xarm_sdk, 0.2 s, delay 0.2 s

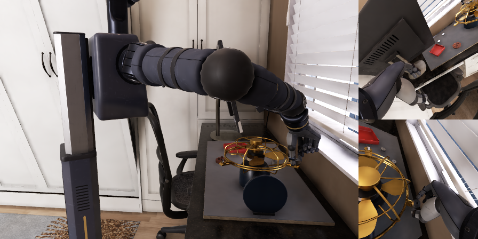R 527 -407 141, -1 0 -100, 96 28 -1, 18, tips 15 24 124, 15 70 125, 6 43 74, -10 39 65, -22 40 58. L 410 321 326, 0 0 -100, -87 49 0, 56, tips 15 -11 125, 24 -82 125, 6 -82 125, -10 -40 66, -22 -39 59. Base. Camera -117 -932 454, 41 89 -23, 91 -42 -2
right.set_servo_cartesian([526.8, -407.2, 141.5, -179.5, -0.1, 106.3])
right.set_gripper_position(159)
right.move_thumb(14.8, 23.8, 124.1)
right.move_index(15.3, 70.3, 125.5)
right.move_middle(6.5, 43.2, 73.9)
right.move_ring(-9.6, 39.4, 65.3)
right.move_little(-21.6, 39.6, 58.2)
left.set_servo_cartesian([409.8, 321.1, 325.5, 179.8, -0.1, -119.6])
left.set_gripper_position(498)
left.move_thumb(14.7, -10.8, 124.7)
left.move_index(23.9, -81.9, 125.5)
left.move_middle(6.0, -82.2, 125.3)
left.move_ring(-9.7, -40.2, 65.7)
left.move_little(-21.7, -39.3, 59.2)
base.move(0.0, 0.0, 0.0)

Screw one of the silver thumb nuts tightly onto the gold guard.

right.set_servo_cartesian([527.6, -406.9, 141.9, -179.8, -0.4, 138.4])
right.set_gripper_position(157)
right.move_thumb(14.7, 24.2, 124.1)
right.move_index(15.2, 70.1, 125.4)
right.move_middle(6.5, 43.4, 74.2)
right.move_ring(-9.7, 40.4, 65.8)
right.move_little(-21.6, 39.7, 59.0)
left.set_servo_cartesian([409.9, 321.3, 325.4, 179.8, -0.1, -119.6])
left.set_gripper_position(499)
left.move_thumb(14.8, -10.4, 124.7)
left.move_index(23.9, -81.8, 125.5)
left.move_middle(6.0, -82.1, 125.3)
left.move_ring(-9.7, -40.1, 65.7)
left.move_little(-21.4, -39.2, 59.0)
base.move(0.1, 0.0, 0.0)
